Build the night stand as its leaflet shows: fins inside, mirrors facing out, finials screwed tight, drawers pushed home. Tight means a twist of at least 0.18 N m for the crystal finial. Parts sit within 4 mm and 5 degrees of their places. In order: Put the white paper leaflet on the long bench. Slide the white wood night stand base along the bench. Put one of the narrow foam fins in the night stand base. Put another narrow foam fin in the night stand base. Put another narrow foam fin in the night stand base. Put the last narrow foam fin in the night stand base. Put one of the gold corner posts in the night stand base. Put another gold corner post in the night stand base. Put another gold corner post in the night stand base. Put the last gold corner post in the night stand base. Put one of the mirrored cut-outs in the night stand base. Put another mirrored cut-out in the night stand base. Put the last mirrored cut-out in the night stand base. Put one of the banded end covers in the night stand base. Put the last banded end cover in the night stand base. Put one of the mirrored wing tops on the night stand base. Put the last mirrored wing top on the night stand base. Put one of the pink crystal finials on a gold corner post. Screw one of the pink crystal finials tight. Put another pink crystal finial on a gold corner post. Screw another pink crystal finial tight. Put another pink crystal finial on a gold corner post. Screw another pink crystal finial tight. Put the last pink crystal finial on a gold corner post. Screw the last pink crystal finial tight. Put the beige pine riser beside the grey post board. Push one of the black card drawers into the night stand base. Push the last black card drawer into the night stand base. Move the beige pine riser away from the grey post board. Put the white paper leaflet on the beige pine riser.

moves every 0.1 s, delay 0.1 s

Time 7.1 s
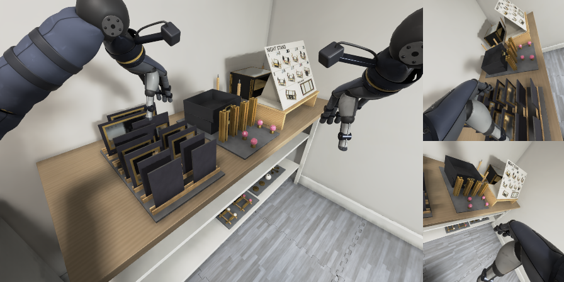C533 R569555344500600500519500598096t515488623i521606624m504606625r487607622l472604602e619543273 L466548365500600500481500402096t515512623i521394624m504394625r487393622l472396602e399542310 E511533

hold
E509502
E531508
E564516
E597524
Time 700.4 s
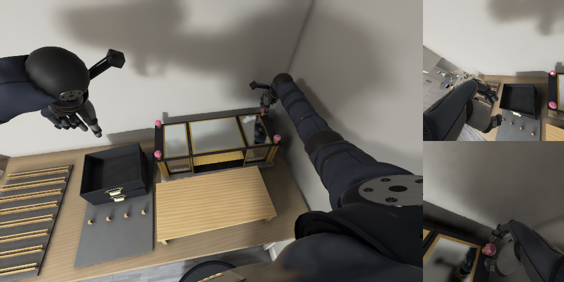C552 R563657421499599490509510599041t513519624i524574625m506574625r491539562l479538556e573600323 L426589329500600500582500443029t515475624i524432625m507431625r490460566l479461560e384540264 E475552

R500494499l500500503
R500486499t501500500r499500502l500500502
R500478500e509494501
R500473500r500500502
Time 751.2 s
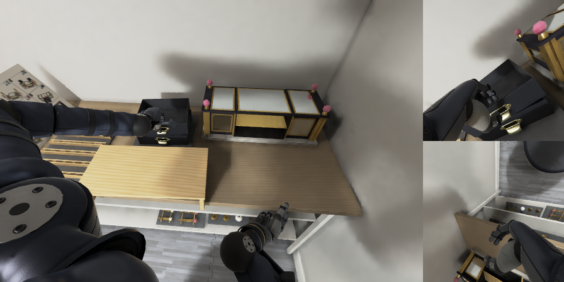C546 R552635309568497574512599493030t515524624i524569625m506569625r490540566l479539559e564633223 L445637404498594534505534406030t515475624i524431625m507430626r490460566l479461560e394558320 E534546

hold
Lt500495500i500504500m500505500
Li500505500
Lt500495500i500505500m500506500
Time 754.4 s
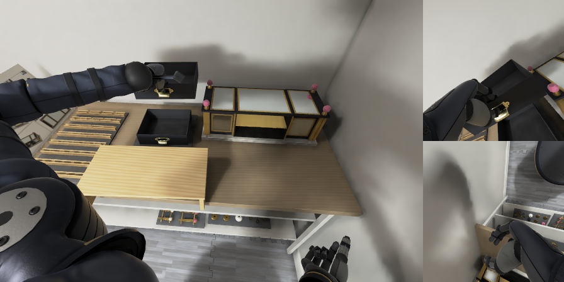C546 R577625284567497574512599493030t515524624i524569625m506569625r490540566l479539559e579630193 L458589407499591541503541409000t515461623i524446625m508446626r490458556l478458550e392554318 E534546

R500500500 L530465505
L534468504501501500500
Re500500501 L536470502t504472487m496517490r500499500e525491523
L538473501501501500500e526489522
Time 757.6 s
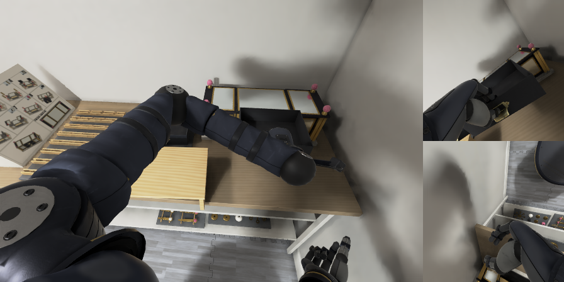C546 R577625284568497574512599493030t515524624i524569625m506569625r490540566l479539559e579630193 L551618353503591542493542409000t515461623i524446625m507446626r490457556l478458550e476568344 E534546

L500532501502501500500e504516495
L500531502502500500500
L500531503502500499500
L500532503503500499500
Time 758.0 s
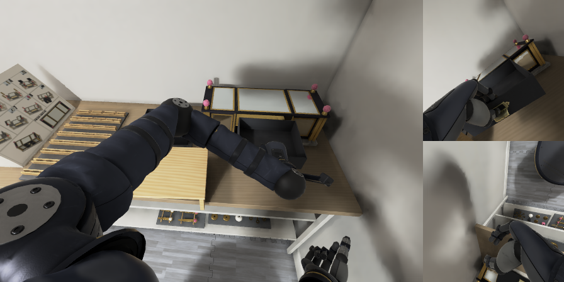C546 R577625284568497574512599493030t515524624i524569625m506569625r490540566l479539559e579630193 L552634354503590544493544410000t515461624i525446625m507446625r490457556l478458550e478577341 E534546

L500531503e505516493
L500530505503500500500e505513494
L501528508503500500500e504512494
L501525510503500500500
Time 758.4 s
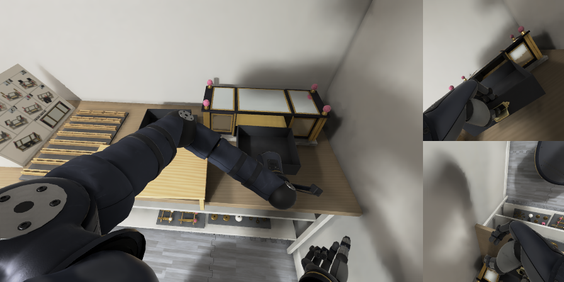C546 R577625284568497574512599493030t515524624i524569625m506569625r490540566l479539559e579630193 L552645356503588546493547412000t515461624i525446625m507446625r490457556l478458550e479582339 E534546

L501518511503500499500
L499510507
hold
L500499500501500500500
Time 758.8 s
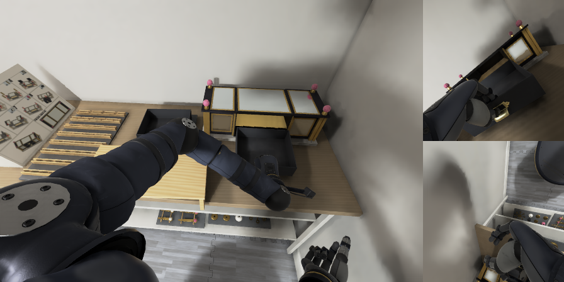C546 R577625284568497574512599493030t515524624i524569625m506569625r490540566l479539559e579630193 L552652360504587549494549413000t515461624i525446625m507446625r490457556l478458550e480586337 E534546

hold
hold
hold
hold
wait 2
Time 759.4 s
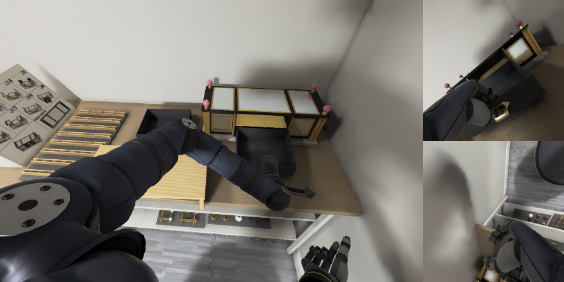C546 R577625284568497574512599493030t515524624i524569625m506569625r490540566l479539559e579630193 L552652360504587549493549413000t515461624i525446625m507446625r490457556l478458550e480586337 E534546

L501500498501498500500
L502501497502497500500
L503502496502496500500
L503502497501496500500
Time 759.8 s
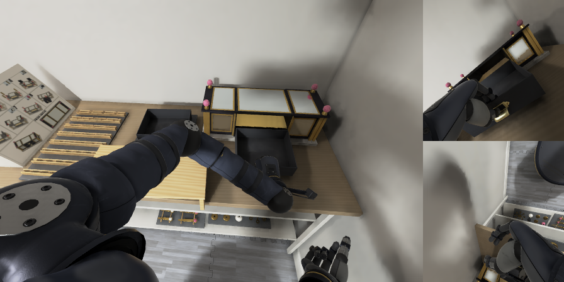C546 R577625284568497574512599493030t515524624i524569625m506569625r490540566l479539559e579630193 L553653359502587550496550414000t515461624i525446625m507446625r490457556l478458550e482587336 E534546

L502502500501497500500
L501501503
L500501503
L500500501
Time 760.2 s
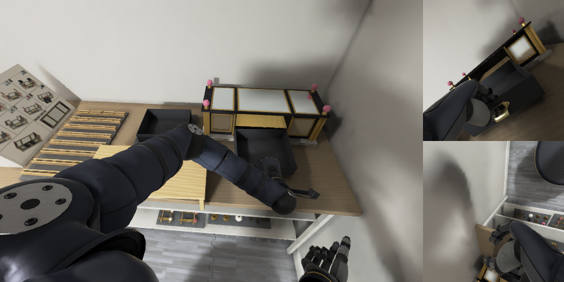C546 R577625284568497574512599493030t515524624i524569625m506569625r490540566l479539559e579630193 L554654359500586551499551414000t515461624i525446625m507446625r490457556l478458550e484589334 E534546

hold
hold
L500501502502500500500
L500503504
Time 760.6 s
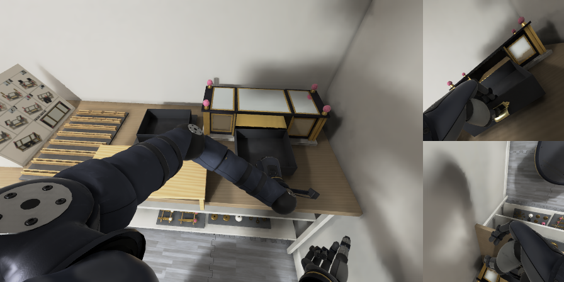C546 R577625284568497574512599493030t515524624i524569625m506569625r490540566l479539559e579630193 L554654360500586551499551414000t515461624i525446625m507446625r490457556l478458550e484589334 E534546

L500504504502499501500
L501502505
L502501504501500500500
L503500503
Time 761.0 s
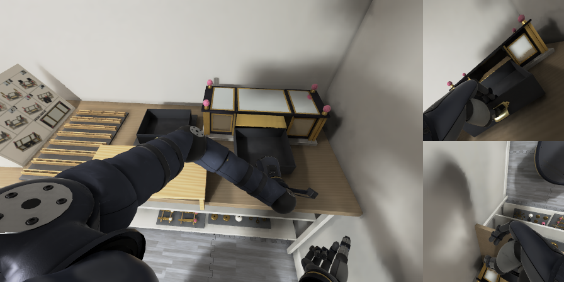C546 R577625284568497574512599493030t515524624i524569625m506569625r490540566l479539559e579630193 L554655362499585552499552415000t515461624i525446625m507446625r490457556l478458550e485590334 E534546

L504500501
L505499501
L503500501501501500500
L499500501501502500500
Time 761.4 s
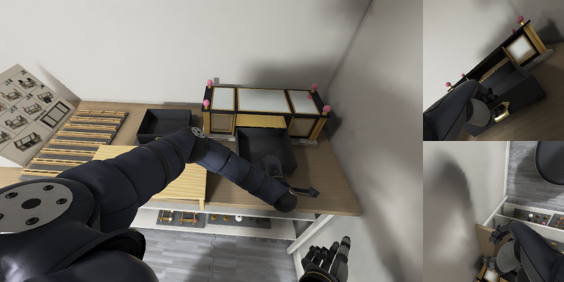C546 R577625284568497574512599493030t515524624i524569625m506569625r490540566l479539559e579630193 L556656363500585553499553415000t515462624i525446625m507446625r490457556l478458550e486590333 E534546

L496500503500503500500e495495505
L495500503500503500500
L495501503
L496502502501502500500
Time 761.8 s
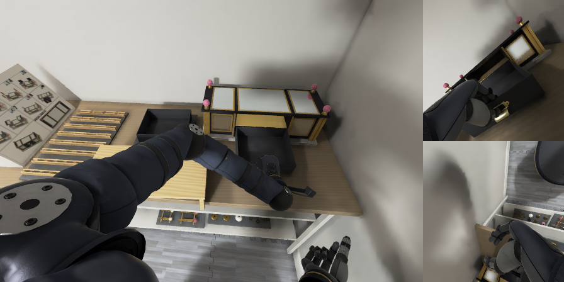C546 R577625284568497574512599493030t515524624i524569625m506569625r490540566l479539559e579630193 L554656364502585552496552415000t515462624i525446625m507446625r490457556l478458550e484589335 E534546

L496504501
L496504500
L497500500498500500500
L498497501496500500500
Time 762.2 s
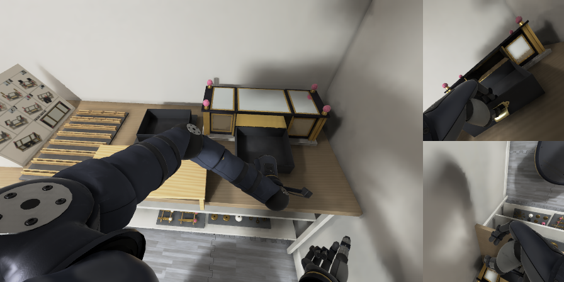C546 R577625284568497574512599493030t515524624i524569625m506569625r490540566l479539559e579630193 L553657364502586552495552415000t516461624i525446625m507446625r490457556l478458550e482589336 E534546

L499493503495500500500
L500488504495500500500
L500487503495500501500
L500489503495500501500
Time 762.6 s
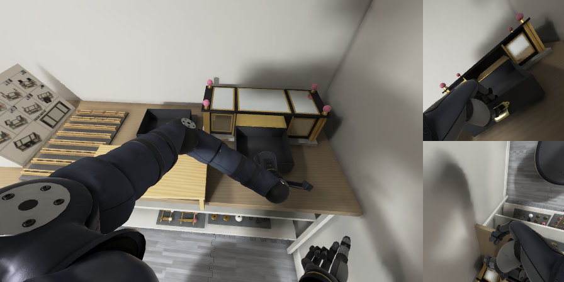C546 R577625284568497574512599493030t515524624i524569625m506569625r490540566l479539559e579630193 L553653365502589545494545411000t516462624i525446625m507446625r490457556l478458550e480586338 E534546

L500492505
L501495507
L501498505500500500500
hold
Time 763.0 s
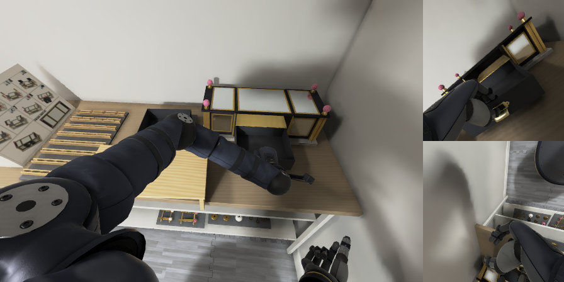C546 R577625284568497574512599493030t515524624i524569625m506569625r490540566l479539559e579630193 L553651367501591542494542409000t516462624i525446625m507446625r490457556l478458550e478584339 E534546

hold
hold
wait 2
L500499506e501496501
L501499514500500500500e500494502
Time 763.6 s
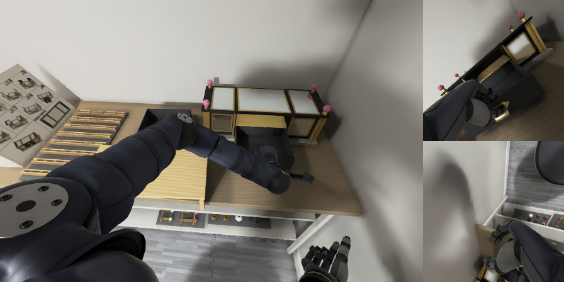C546 R577625284568497574512599493030t515524624i524569625m506569625r490540566l479539559e579630193 L553651368501591542494542409000t516462624i525446625m507446625r490457556l478458550e479583339 E534546

L501499519499501500500e497494503
L501499521
L501498524
L502499528
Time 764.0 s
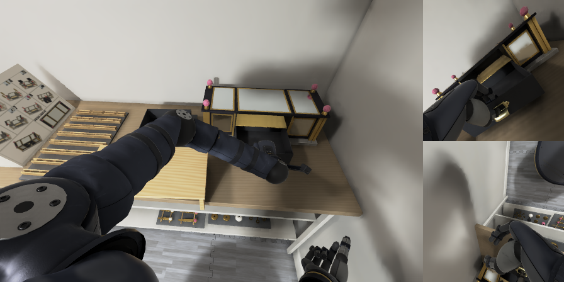C546 R577625284568497574512599493030t515524624i524569625m506569625r490540566l479539559e579630193 L553651377502591540493540409000t516462624i525446625m507446625r490457556l478458550e478582340 E534546

L502499532
L503499534e504495500
L503499535
L503499534t503474488i495515493m498519487
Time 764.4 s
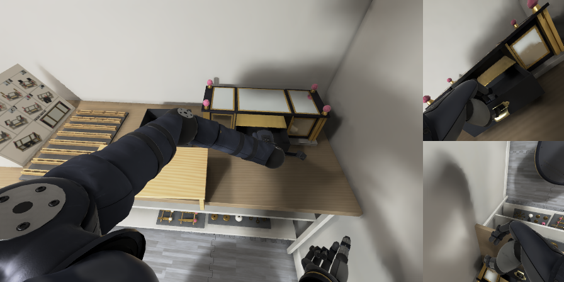C546 R577625284568497574512599493030t515524624i524569625m506569625r490540566l479539559e579630193 L554651390502591540493540409000t516462624i525446625m507446625r490457556l478458550e479581340 E534546

L502499528
L501499521
L501499511
L500499503
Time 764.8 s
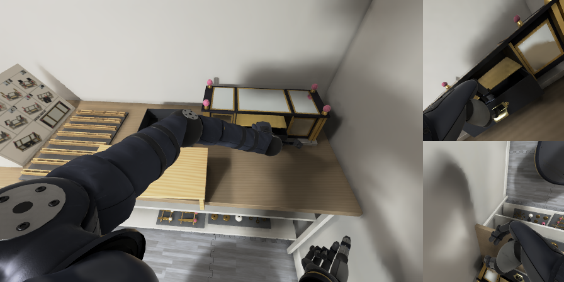C546 R577624284568497574512599493030t515524624i524569625m506569625r490540566l479539559e579630193 L555651401502591540493540409000t514462624i520446625m505446625r490457556l478458550e482581339 E534546

hold
hold
L500499500500500500500t503480492i500513495m500515491
Lt501493498i500504499m500505497
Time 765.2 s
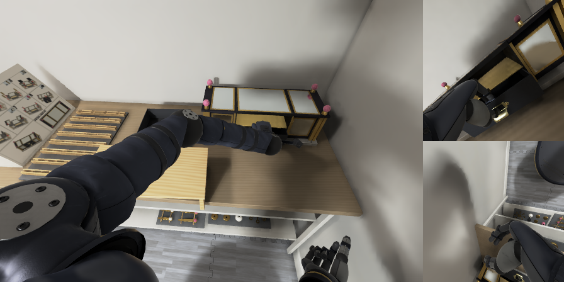C546 R577624284568497574512599493030t515524624i524569625m506569625r490540566l479539559e579630193 L555651401502592540493540409001t514462624i521446625m504446625r490457556l478458550e483581338 E534546

Lt500501500i499499500m501499500
Lt501501500i499498500m502498500
L499500499t500503500i499497500m501497500
Lt500503500i499496500m500496500
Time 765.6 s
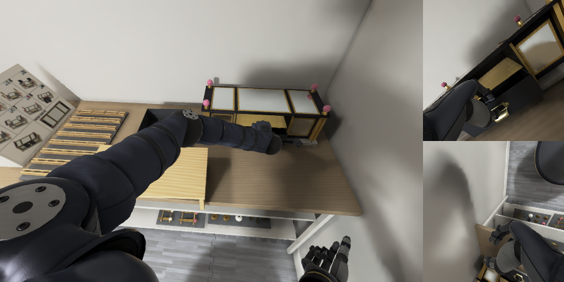C546 R577624284568497574512599493030t515524624i524569625m506569625r490540566l479539559e579630193 L555651402502591540493540409006t514465624i520443625m505443626r490457556l478458550e483581339 E534546

Lt501507500i501493500m501492500r500502503l500502504
Lt501505500i503494500l500501503
Lr500502507l501502505
Li502498500r500500504l501501503
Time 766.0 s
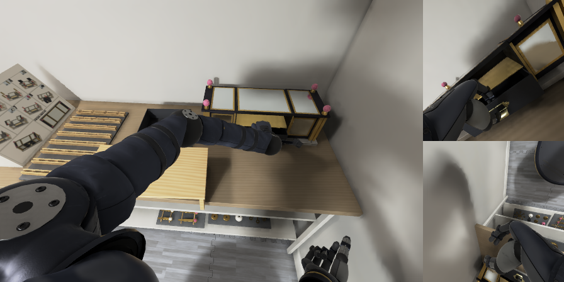C546 R577624284568497574512599493030t515524624i524569625m506569625r490540566l479539559e579630193 L555651401502591540493540409019t514470624i522437625m506436626r490459560l478460554e482581339 E534546

L500498500r500500503
L500491500r500500502l500500502
L500484500501500500500t500497501i501504500m500505500r500501504l500500503
L500481495506500499500t500496501i501505500m500506500l500500503e495490505
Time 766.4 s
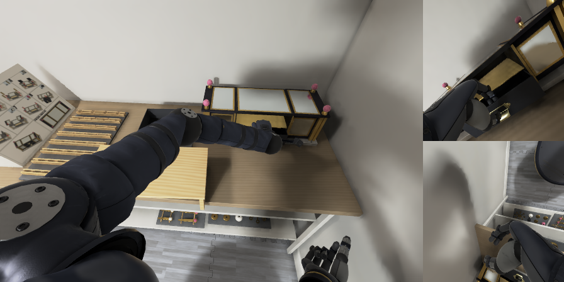C546 R577624284568497574512599493030t515524624i524569625m506569625r490540566l479539559e579630193 L555648401502591541493541409020t515470624i523436625m506436626r490459564l479461557e482580339 E534546

L500483490512500499500t500496500i500505500m500506499
L499490485518501498500t500494500i500505500m500506500
L499499481523501498500t500494500i500505500m500505500
L499509483522500498500i500506500m500505500
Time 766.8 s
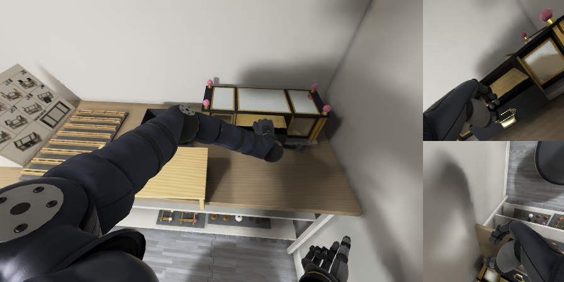C546 R577624284568497574512599493030t515524624i524569625m506569625r490540566l479539559e579630193 L555642396504578562494562422004t515463625i524443626m506445626r490460566l478461560e481581339 E534546

L500515489518500498500t500494500i500506500m500505500
L500519499510500499500t501496499i499502499m500502499
L501519507t502486495i498507497m500507497r500500498l500500499e512513488
L501512515t503476489i497512495m499512493r500500497l501500497e510506492
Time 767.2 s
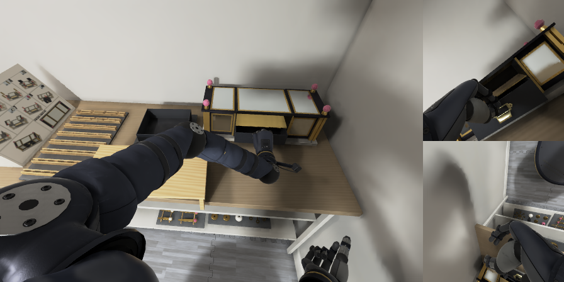C546 R577624284568497574512599493030t515524624i524569625m506569625r490540566l479539559e579630193 L555648395506567574495574433000t515459624i523448625m506448625r490460566l478461560e484588335 E534546

L502504519t503475488i497513495m499513493r500500497e508502495
L501501521500500500500t502484493i498508497m499507496r500500497l501499497
L501500521t501494498i499503499m501502499r500500497l501500498
L501500517t500501500i499500500m502498501r500500497l500500498
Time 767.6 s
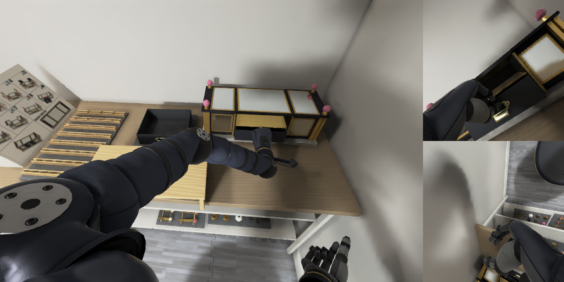C546 R577625284568497574512599493030t515524624i524569625m506569625r490540566l479539559e579630193 L556650404505567574495574433000t515455623i524449625m505452624r490460562l479460556e489590331 E534546

L501499513i500501500m501499501r500500497l500500498
L501499510r500499498
L500499508i500501499l500499499
L500500505r499499500l500499500
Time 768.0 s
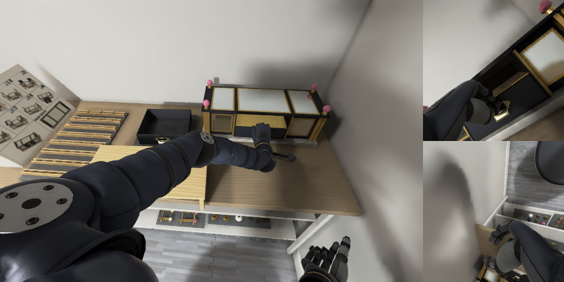C546 R577625284568497574512599493030t515524624i524569625m506569625r490540566l479539559e579630193 L556650409506567574495574433000t516458624i524449625m506452624r491459559l479460554e491591330 E534546

Lr499499501l500500501
hold
Lt499498499m500497501
L500500502
L499500497t500498499
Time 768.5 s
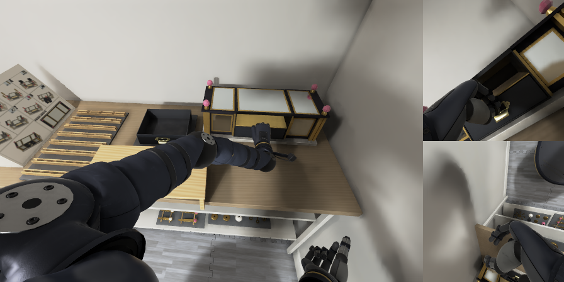C546 R577625284568497574512599493030t515524624i524569625m506569625r490540566l479539559e579630194 L556650409506567574495574433000t516458623i524449625m505453624r490459560l478460554e491591330 E534546

L498500490m499497501
L498498483t499504500i500497501m500494501r500500502l500500501
L498494480t499513501i501489501m500486501r500501503l501501503
L499487480t500519501i501486501m500482501r500502504e490488511
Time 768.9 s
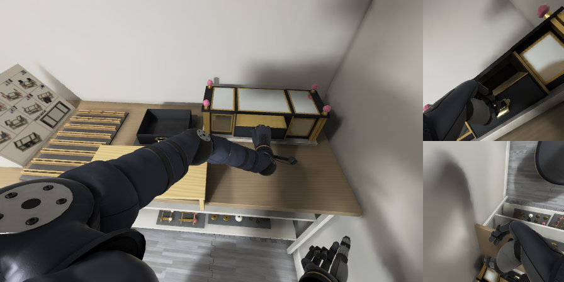C546 R577625284568497574512599493030t515524624i524569625m506569625r490540566l479539559e579630193 L556649403506567574495574433003t515462623i525445626m505444625r490459562l478460556e488590333 E534546

L499482482i500486500m500486500r500501503l501501503e490484512
L499482486t500508500i499491500r500500502l500500502
L499486490m501497500r500499502l500500502
L499492495m501499500
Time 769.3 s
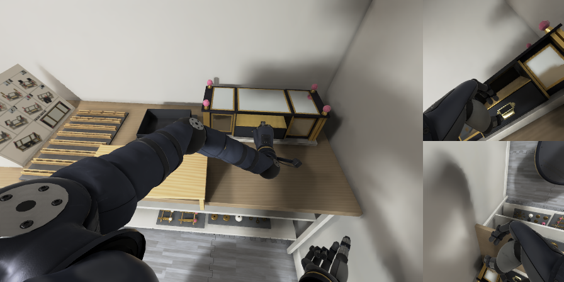C546 R577625284568497574512599493030t515524624i524569625m506569625r490540566l479539559e579630193 L555642396506567574495574433031t515476624i524431626m505430625r490460565l479461559e484584337 E534546

hold
Lt500499501m500501500
L501500500m500501500
Lt500499500i500501499
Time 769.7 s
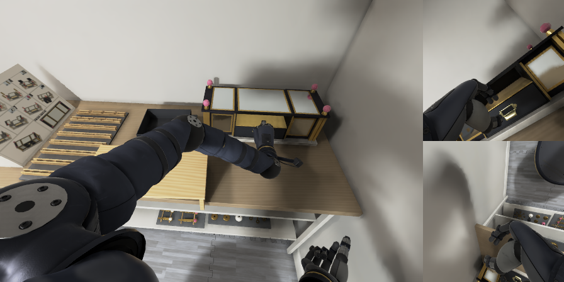C546 R577625284568497574512599493030t515524624i524569625m506569625r490540566l479539559e579630193 L555641396506567574495574433031t515476625i524430626m506430625r490459566l479461560e483584337 E534546

hold
L496498500
L490494501498500500500
L478490503496500500500
L464490504495499500500e464483516
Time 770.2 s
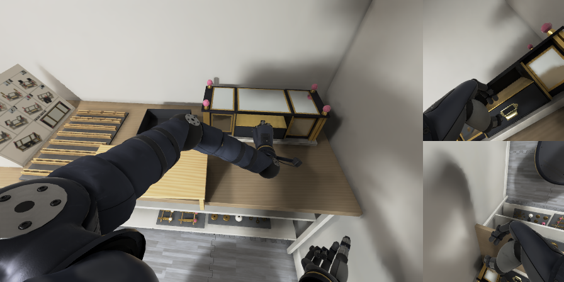C546 R577625284568497574512599493030t515524624i524569625m506569625r490540566l479539559e579630193 L553640396506568573495574432029t515476624i524431625m506431625r490459566l479461560e481583338 E534546

L452492504494499501500e454481516
L445493505493499501500e448479514
L441494506492499501500
L440495506492499500500
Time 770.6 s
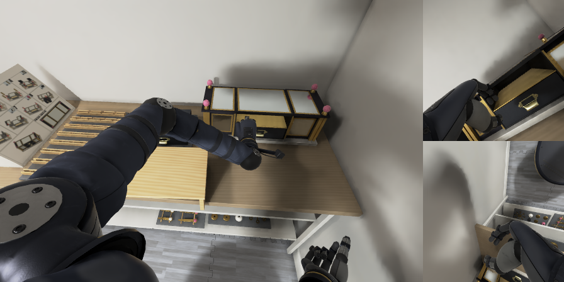C546 R577625284568497574512599493030t515524624i524569625m506569625r490540566l479539559e579630193 L531636398504575566495566425030t515476624i524431625m506431625r490459566l479461560e457573346 E534546

L440496505493499500500e442483499
L439497505493499501500e445481495
L440497505493500501500e444481490
L440497505493500500500e445485485
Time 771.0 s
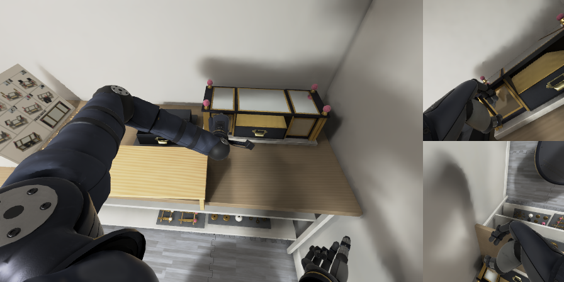C546 R577625284568497574512599493030t515524624i524569625m506569625r490540566l479539559e579630193 L505635400503582558495558419030t515476624i524431625m506431625r490459566l479461560e432566344 E534546

L440497505493499500500e448487481
L440497505493499500500e450487477
L440498505493499501500e453488474
L440499505493499501500e455488471
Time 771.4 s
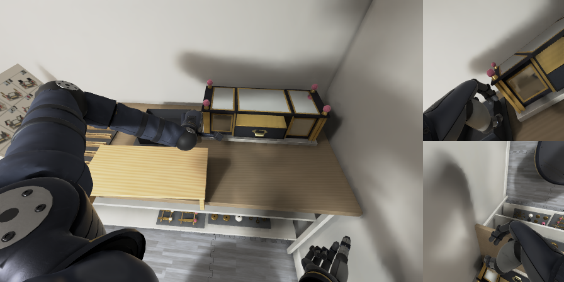C546 R577625284568497574512599493030t515524624i524569625m506569625r490540566l479539559e579630193 L479634402502587549496549413030t515476624i524431625m506431625r490459566l479461560e410560334 E534546

L440498506493499500500
L440498505493499500500
L446502505493499500500
L457508504493500500500
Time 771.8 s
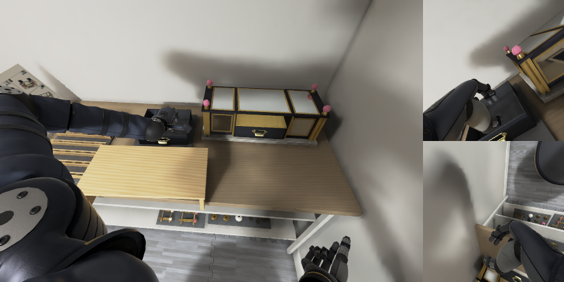C546 R577625284568497574512599493030t515524624i524569625m506569625r490540566l479539559e579630193 L457634403501591541497541409030t515476624i524431625m506431625r490459566l479461560e397557324 E534546

L473514503495500500500
L488518501
L498515500
L501507500
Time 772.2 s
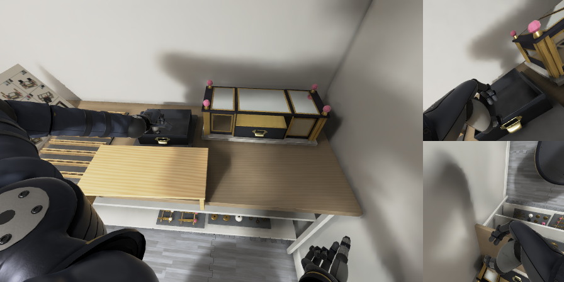C546 R577625284568497574512599493030t515524624i524569625m506569625r490540566l479539559e579630193 L444640404501594534497534406030t515476624i524431625m506431625r490459566l479461560e394558320 E534546

hold
hold
L500507500
L500515500
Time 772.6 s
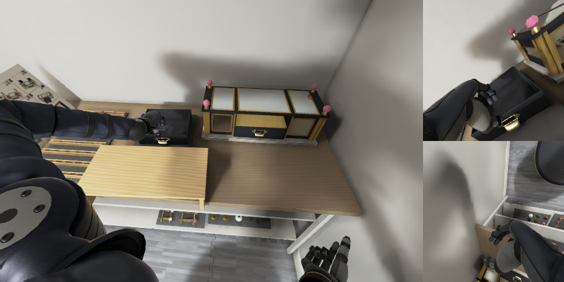C546 R577625284568497574512599493030t515524624i524569625m506569625r490540566l479539559e579630193 L444641404501594534497534406030t515476624i524431625m506431625r490459566l479461560e395558321 E534546

L499521500
L499522500
L500520499
L500516499
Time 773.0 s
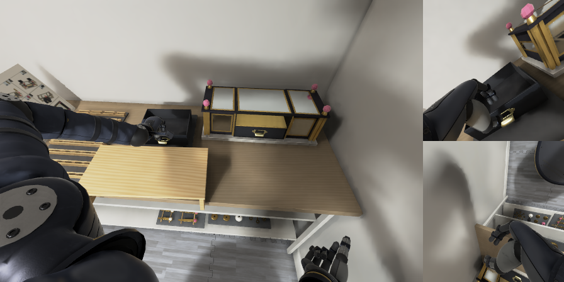C546 R577625284568497574512599493030t515524624i524569625m506569625r490540566l479539559e579630193 L443650404501594534497534406030t515476624i524431625m506431625r490459566l479461560e398561324 E534546

L500509500
L500503500
hold
Lt500496500i500503500m500504500
